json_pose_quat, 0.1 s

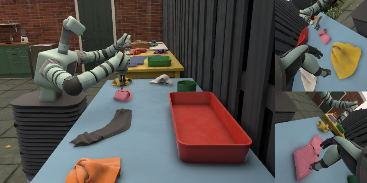R 516 -168 89, 1 9 -100, -3 100 9, 65, tips 13 1 105, 18 78 105, 3 78 105. L 511 253 152, 0 0 -100, -21 98 0, 50, tips 13 -8 105, 18 -71 105, 3 -71 105. Base. Camera 684 -1428 425, -6 96 -29, 100 5 -4
{"right": {"position": [0.516, -0.168, 0.089], "rotation": [0.003, -0.016, 0.999, 0.044], "gripper": 0.065, "thumb": [0.013, 0.001, 0.105], "index": [0.018, 0.078, 0.105], "middle": [0.003, 0.078, 0.105]}, "left": {"position": [0.511, 0.253, 0.152], "rotation": [0.001, -0.107, 0.994, 0.001], "gripper": 0.050, "thumb": [0.013, -0.008, 0.105], "index": [0.018, -0.071, 0.105], "middle": [0.003, -0.071, 0.105]}, "base": [0.000, 0.000, 0.000]}

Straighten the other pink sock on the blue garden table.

{"right": {"position": [0.517, -0.173, 0.087], "rotation": [-0.001, -0.020, 0.998, 0.065], "thumb": [0.013, 0.000, 0.105]}, "left": {"middle": [0.003, -0.070, 0.105]}}
